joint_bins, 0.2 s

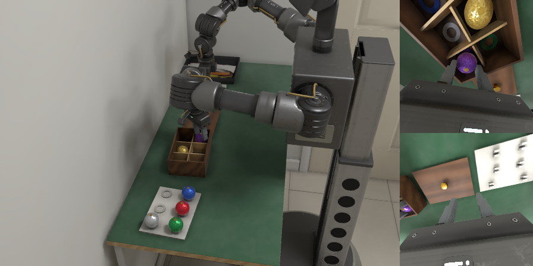R joints 112 36 -119 112 -69 10 -18, 496 -270 153, 0 0 -100, 2 -100 0, 45. L joints 95 0 -110 91 -64 10 51, 469 -21 75, -9 -10 -99, 76 -65 0, 44. Torso joints 704. Base. Camera 140 1292 1120, 19 -77 -61, -98 -22 -4

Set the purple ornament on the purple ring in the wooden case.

128 128 128 128 128 128 128 104 126 128 127 127 129 127 127 98 128 128 128 128
